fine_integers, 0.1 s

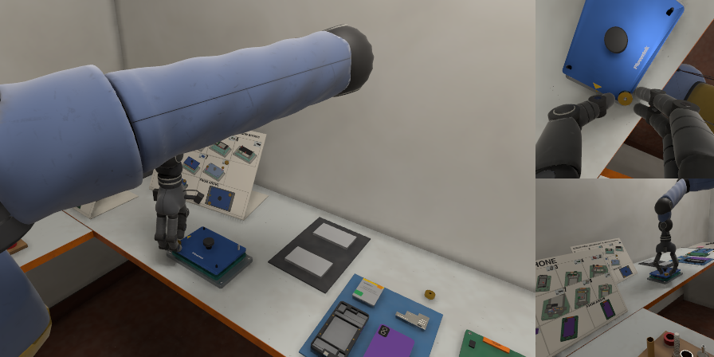R 579 -74 69, 0 0 -100, -97 -24 0, 32, tips 0 -28 176, 15 27 178, -15 27 178. Base. Camera -61 -608 695, 82 34 -47, 40 -91 4
57923,-7355,6866,24748,-19312,54,3168,0,-2764,17636,1517,2657,17759,-1517,2652,17795,0,0,0

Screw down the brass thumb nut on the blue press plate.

57868,-7318,6832,28352,-13493,34,3190,0,-2739,17630,1517,2668,17752,-1517,2693,17798,-5,0,-2
